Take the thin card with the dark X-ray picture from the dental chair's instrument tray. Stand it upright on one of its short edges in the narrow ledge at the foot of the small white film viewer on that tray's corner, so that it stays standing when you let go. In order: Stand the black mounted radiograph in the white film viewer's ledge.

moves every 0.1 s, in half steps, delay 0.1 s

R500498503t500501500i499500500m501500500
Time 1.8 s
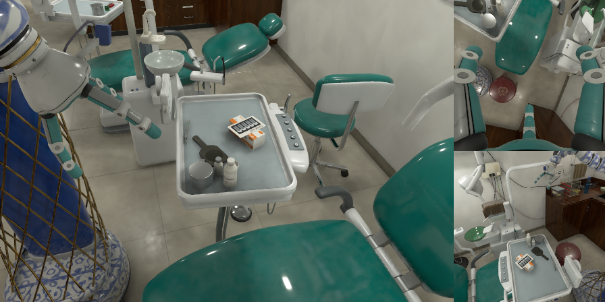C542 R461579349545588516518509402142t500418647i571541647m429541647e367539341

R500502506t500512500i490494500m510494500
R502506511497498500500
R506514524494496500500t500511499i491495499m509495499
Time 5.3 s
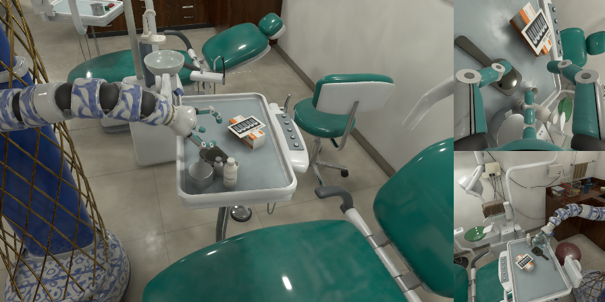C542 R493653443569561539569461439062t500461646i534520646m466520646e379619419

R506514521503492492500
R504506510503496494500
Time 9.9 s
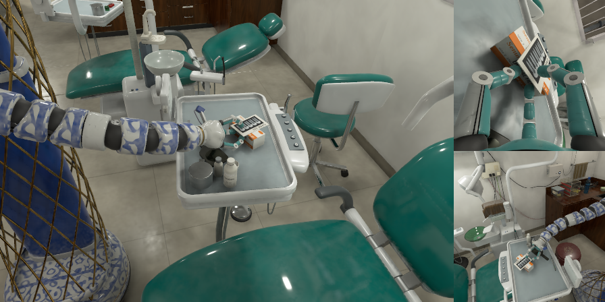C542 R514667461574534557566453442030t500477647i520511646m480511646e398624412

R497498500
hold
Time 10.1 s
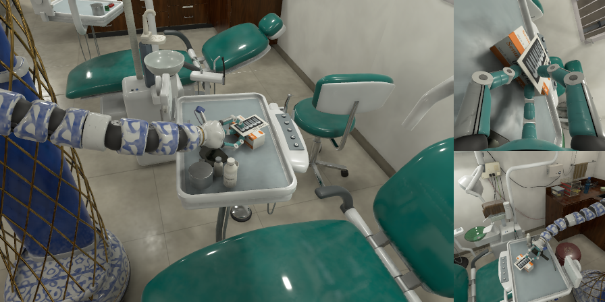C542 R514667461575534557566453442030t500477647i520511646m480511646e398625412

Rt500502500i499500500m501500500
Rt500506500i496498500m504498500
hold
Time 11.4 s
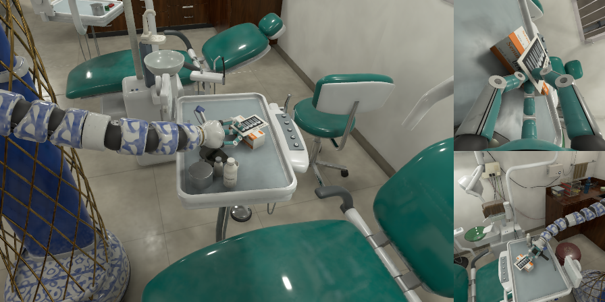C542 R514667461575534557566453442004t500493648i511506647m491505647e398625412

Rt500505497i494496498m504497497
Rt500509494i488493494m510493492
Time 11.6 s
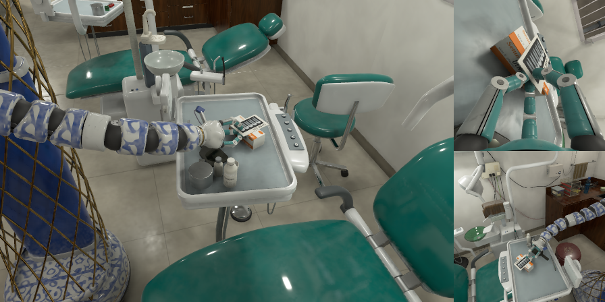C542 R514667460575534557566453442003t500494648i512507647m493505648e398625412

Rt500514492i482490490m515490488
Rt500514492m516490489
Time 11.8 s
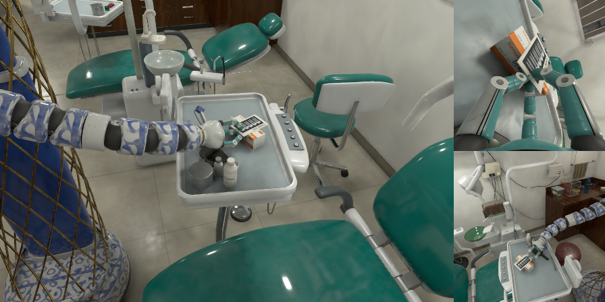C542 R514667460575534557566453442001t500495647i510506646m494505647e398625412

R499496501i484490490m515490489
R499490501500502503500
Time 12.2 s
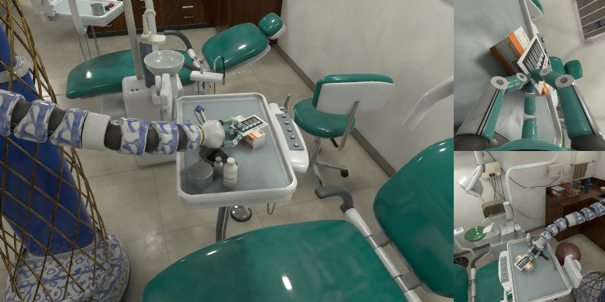C542 R514666461575534557566453442000t500496646i509506646m494505646e398625412

R488454514495504513500e485496519
R483450516494506517500e479500533
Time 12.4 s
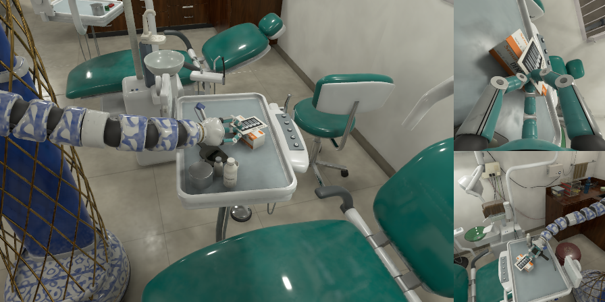C542 R514664461574537556567454441000t500496646i509506646m494505646e397624412

R474454522491508522500
R465452530489512527500
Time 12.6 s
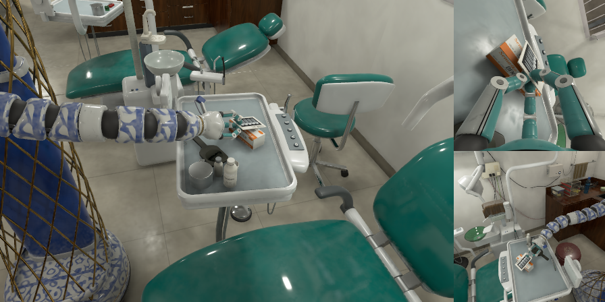C542 R513660462573541554568456441000t500496646i509506646m494505646e396623414

R459448536488514531500
R452446542486516535500
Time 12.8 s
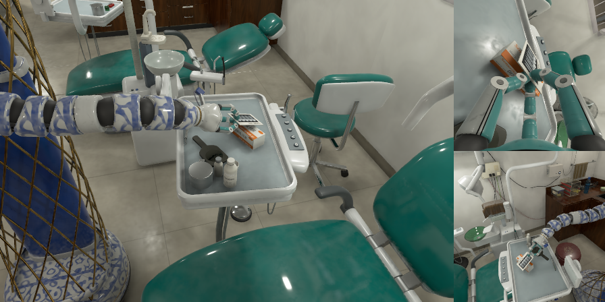C542 R510656464572548551569460440000t500496646i509506646m494505646e394623419

R446448548486516538500
R443450551486516541500
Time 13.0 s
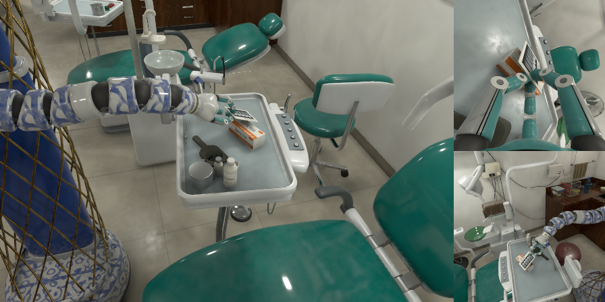C542 R507652467569556546570464439000t500496646i509506646m494505646e393621425

R442452552485516542500
R442454552483518543500
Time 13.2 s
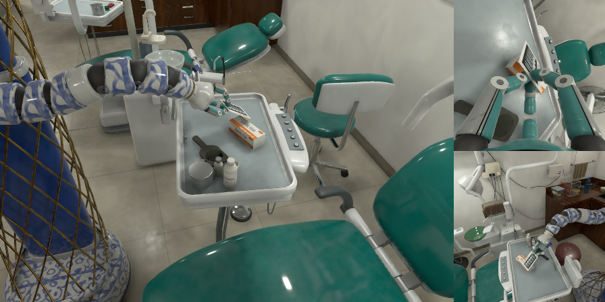C542 R502647471564565540571469436000t500496646i509506646m494505646e393616432

R440458553483518543500
R439466555483518546500
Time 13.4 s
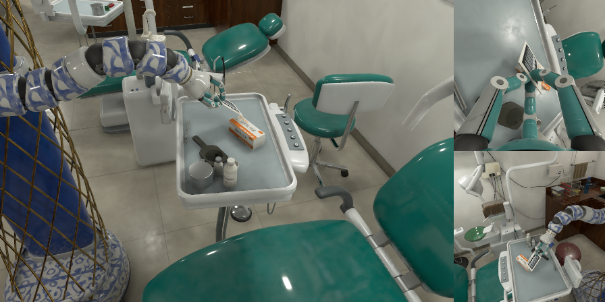C542 R497644474558574534571475434000t500496646i509506646m494505646e394610438

R439474555483516546500
R439484555483516546500
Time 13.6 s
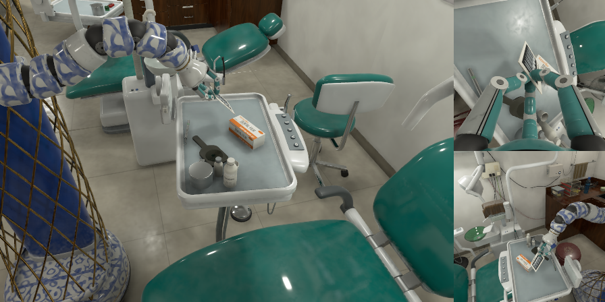C542 R492641478550582527570480431000t500496646i509506646m494505646e395603444

R440486556483516543500
R437490556483516543500
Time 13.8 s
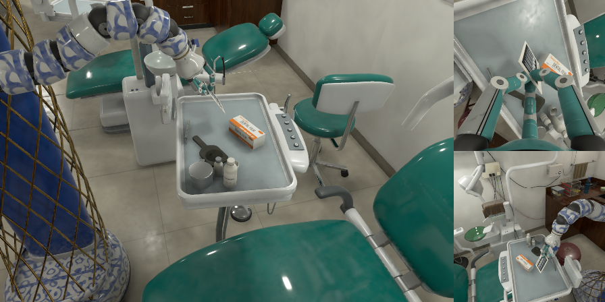C542 R487639483540589521568486428000t500496646i509506646m494505646e398595450

R439492555483514543500e534394559
R436494546486514541500e535398549
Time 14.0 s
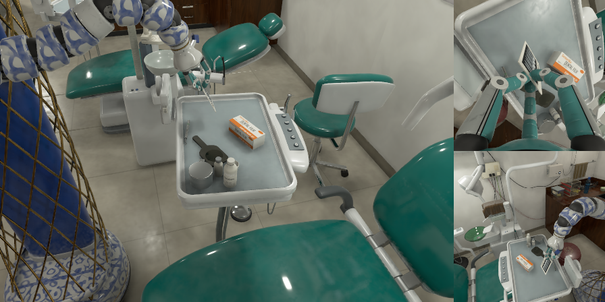C542 R482639487530594515566490425000t500496646i509506646m494505646e400588455

R438496539488514536500e529400539
R435502528489512532500e519414526
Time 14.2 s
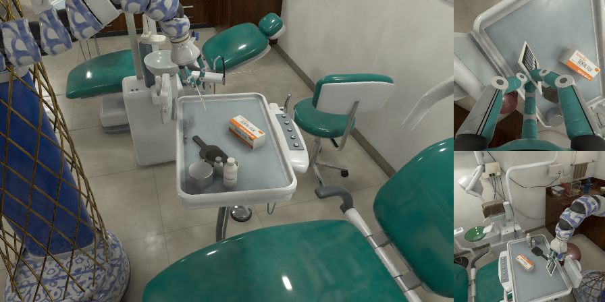C542 R477639492519598509564495423000t500496646i509506646m494505646e403579460

R436504519491510528500e512424516
R440508509492508521500e507442502
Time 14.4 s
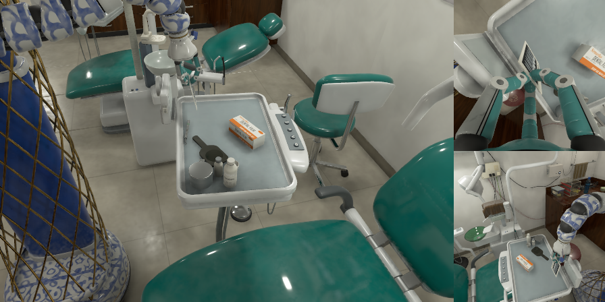C542 R471639494510599505561498421000t500496646i509506646m494505646e404572462

R449508501495506515500e503446489
R460508499
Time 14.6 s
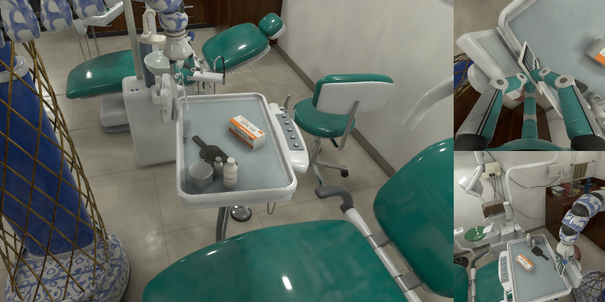C542 R466640495503600502559500419000t500496646i509506646m494505646e405567463

R472504496498502507500e503456489
R483502497e504464496
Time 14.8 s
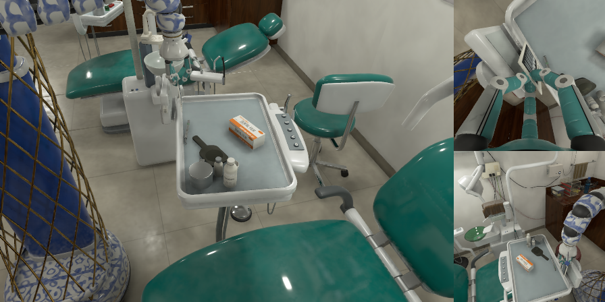C542 R462641495500600501558501418000t500496646i509506646m494505646e405564462

R490500495
R496500498
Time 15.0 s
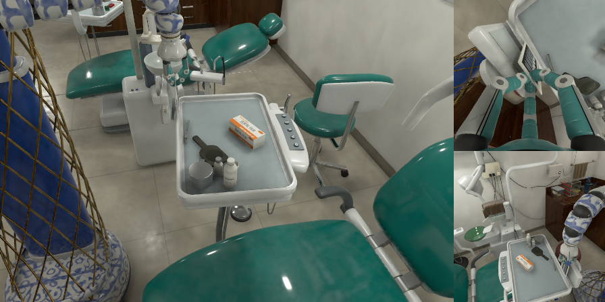C542 R460641495498600500557501418000t500496646i509506646m494505646e405560461

hold
hold
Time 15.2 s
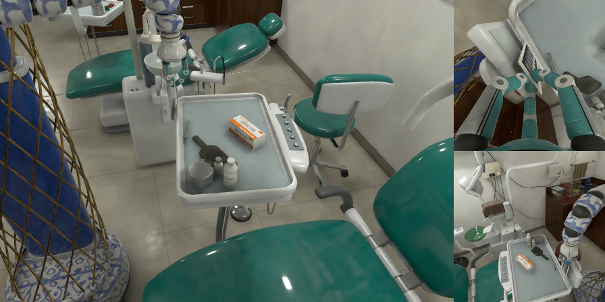C542 R460642495498600500557501418000t500496646i509506646m494505646e405559461

hold
R497500500499500501500
R493500498498500504500
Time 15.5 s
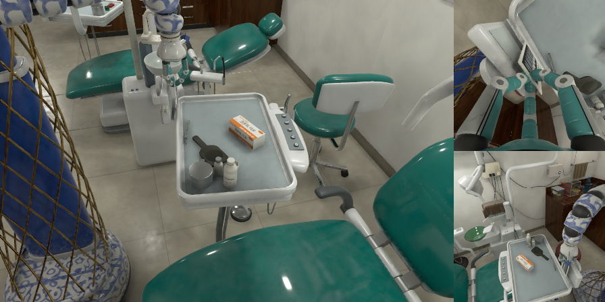C542 R460641495498600500557502418000t500496646i509506646m494505646e405559461

R492502500498500507500
R489504500498500510500
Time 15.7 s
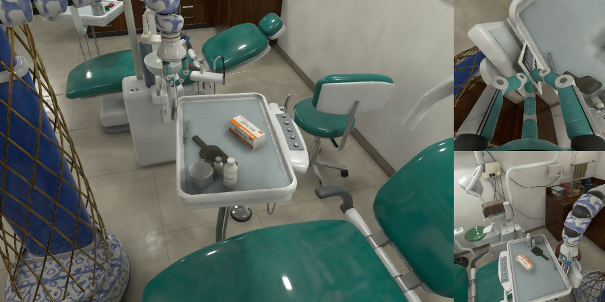C542 R460642495497600500557502418000t500496646i509506646m494505646e406559462

R490506501498500510500
R490506498497500508500
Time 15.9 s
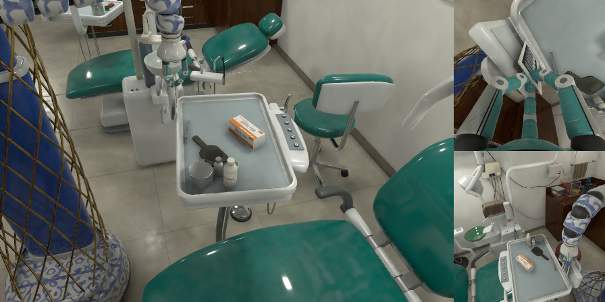C542 R459642495494600500557503418000t500496646i509506646m494505646e406560463

R493506498496500507500
R496506498497500506500
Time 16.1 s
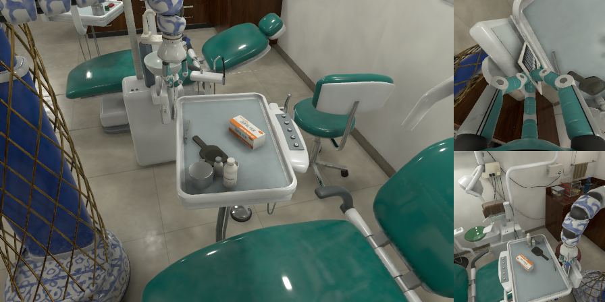C542 R458643495491600499557504418000t500496646i509506646m494505646e407560465

R497508500
R499508499
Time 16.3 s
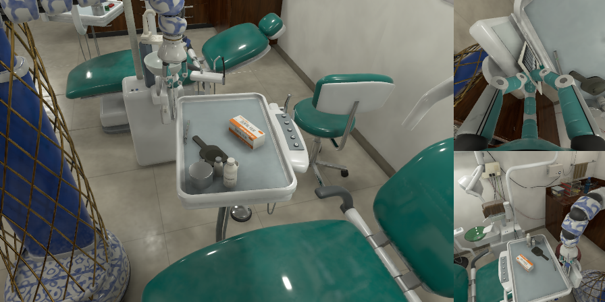C542 R458643495489599498557505418000t500496646i509506646m494505646e407561468

R500506497e504494504
R501506499500500497500e500480506
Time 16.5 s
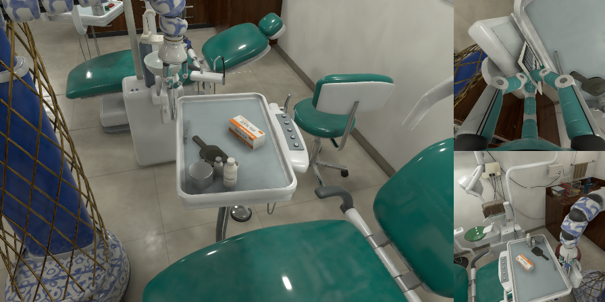C542 R458644495489599498557505418000t500496646i509506646m494505646e407561469

R501506501e504478504
R501502501500500497500e503480503
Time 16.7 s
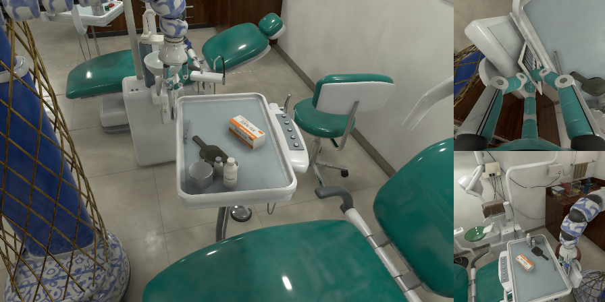C542 R458645494489599498557505418000t500496646i509506646m494505646e407560469

R500506500500500497500e500494500
R501506499e503498497
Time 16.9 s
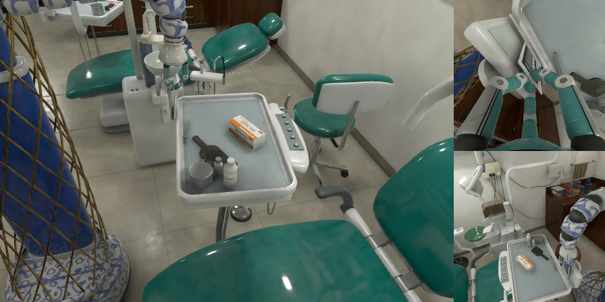C542 R459645495490599498557504418000t500496646i509506646m494505646e407559469

hold
R497502500
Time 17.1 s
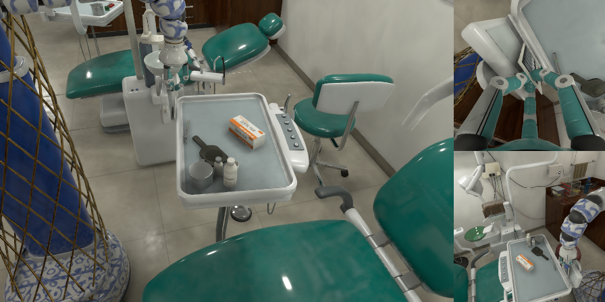C542 R459646495490600498557504418000t500496646i509506646m494505646e407558469

R497500500
hold
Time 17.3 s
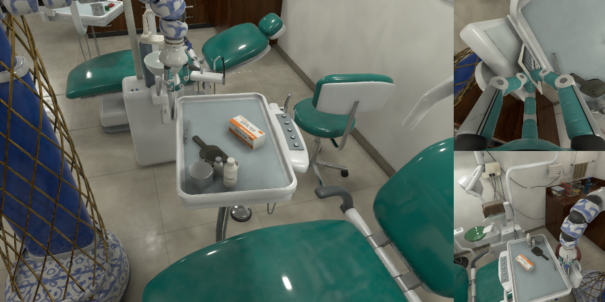C542 R459646495491600498557504418000t500496646i509506646m494505646e407558469

hold
hold
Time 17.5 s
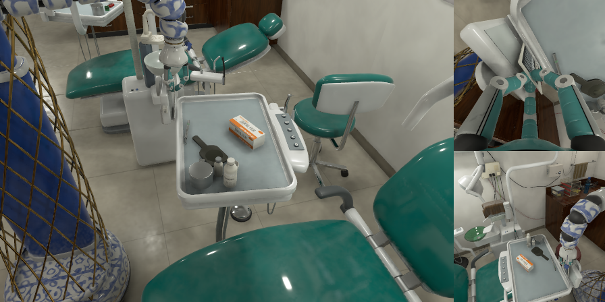C542 R459646495491600498557504418000t500496646i509506646m494505646e407559469

R500498500503496500500t500511493i486491491m513491491
R503496497507494502500t500503496i493495495m505495495e506498492
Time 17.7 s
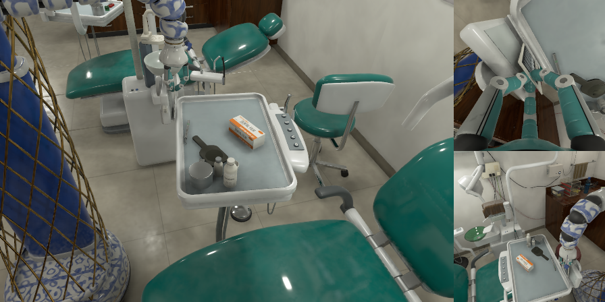C542 R459646495491600498557504418000t500496646i509506646m494505646e407559469

R506492495514506503500t500493499i501500499m496501499
R504488493520522506500t500489501i505502501m492503501
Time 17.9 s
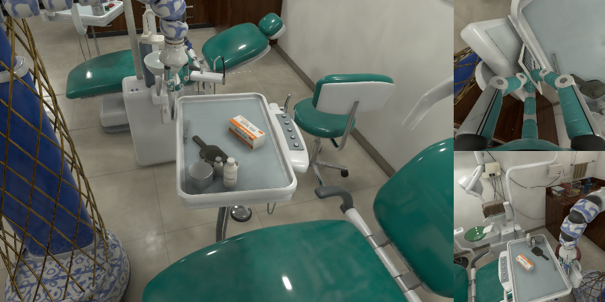C542 R459646495490600499558505419000t500495646i509506646m494505646e408560469

R505488490521536508500i505503501
R502488493521540511500t500494501i504503501
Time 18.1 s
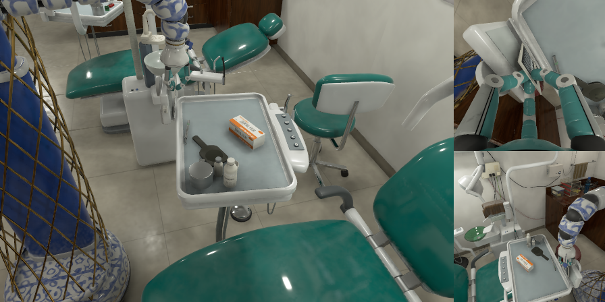C542 R460645495489599505554510417005t500490645i511506646m491505645e409558466

R502490493519542512500e511490465
R503490494518542513500
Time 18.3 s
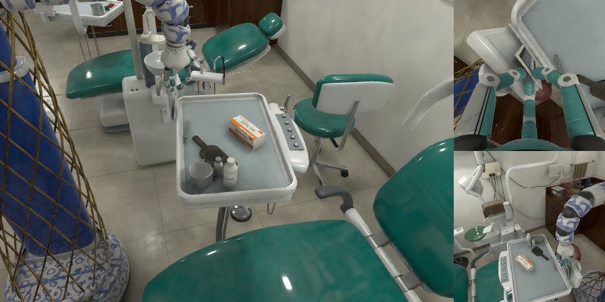C542 R460645494487598512544517412014t500485647i514508647m487507646e410555462

R503492494517540515500
R502496493517540515500i499500500
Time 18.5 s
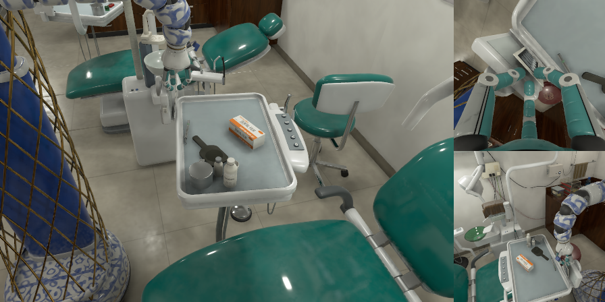C542 R461644494485597520532524408016t500484646i514508647m487508647e411555460

R499498493515540516500
R497498491515542519500
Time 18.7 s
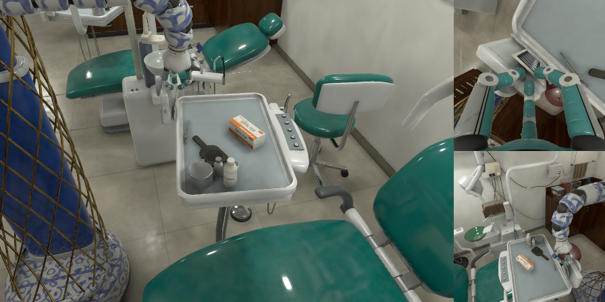C542 R461643494484595526520529406016t500484646i514509647m487508647e412558456

R496498496514540520500
R493496496512540522500
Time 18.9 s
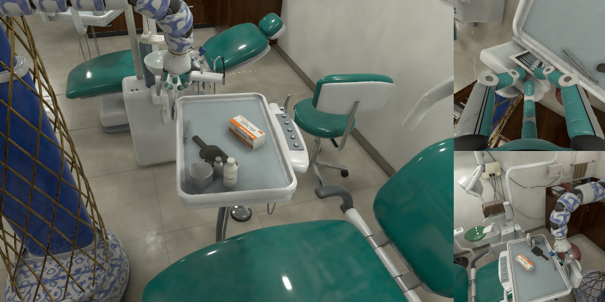C542 R461643493483593532506534406016t500484646i514508647m486508647e412558453

R487494495508538523500
R483492497505536523500
